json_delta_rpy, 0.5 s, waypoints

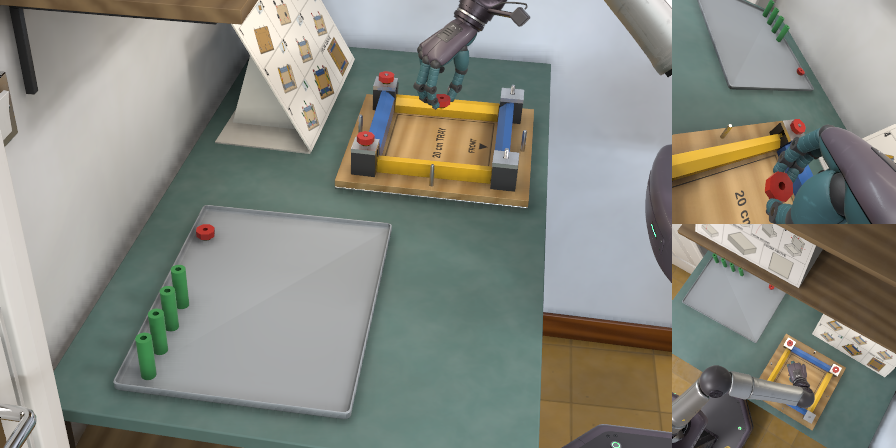R 484 -327 936, 0 0 -100, 77 64 0, 23, tips 15 29 124, 23 67 125, 6 66 125, -11 43 56, -22 42 51. Base. Camera 411 1270 1755, 14 -81 -57, -99 -17 0

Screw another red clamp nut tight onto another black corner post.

{"arm": {"position": {"x": -102.1, "y": -130.9, "z": -1.4}, "rotation": {"roll": 0.1, "pitch": 0.0, "yaw": 17.2}, "grip": 0.08, "thumb": {"thumb_x": 1.5, "thumb_y": 22.9, "thumb_z": -8.0}, "index": {"index_x": -0.7, "index_y": -11.0, "index_z": -3.1}, "middle": {"middle_x": -0.5, "middle_y": -11.3, "middle_z": -4.6}, "ring": {"ring_x": -0.2, "ring_y": 0.2, "ring_z": -0.1}, "little": {"little_x": 0.7, "little_y": -0.9, "little_z": 0.4}}}
